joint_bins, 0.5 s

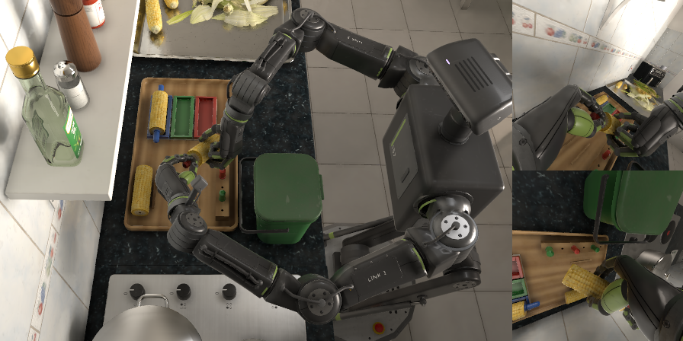R joints 98 24 -83 88 85 -75 -79, 576 -45 183, 75 -13 -64, -42 66 -62, 39, tips 15 23 124, 24 77 125, 6 77 125, -10 43 56, -22 42 51. L joints 79 27 -61 58 125 -60 9, 611 29 235, -38 -80 -47, -88 47 -8, 2, tips 17 -39 124, 22 -49 123, 7 -61 126, -10 -41 64, -21 -39 58. Torso joints 436. Base. Camera 520 642 1227, -6 -51 -86, -100 -1 7

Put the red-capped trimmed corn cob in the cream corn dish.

128 128 128 128 128 128 128 64 128 128 128 128 128 128 128 128 128 128 128 128 128 128 128 121 124 128 131 127 132 128 0 128 127 128 128 128 128 128 130 127 128 128 125 128 128 126 128 128 128 128
